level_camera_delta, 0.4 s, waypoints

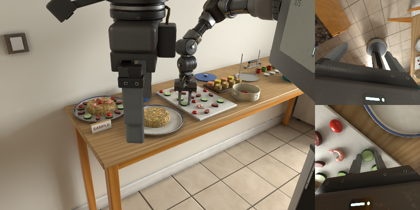R 142 578 1135, 0 100 0, -100 0 7, 36. L -22 163 301, 0 100 0, 5 0 100, 110. Camera 604, 0 46 89, 100 -1 0

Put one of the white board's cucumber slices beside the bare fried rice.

R499488499501501500498 L500500500
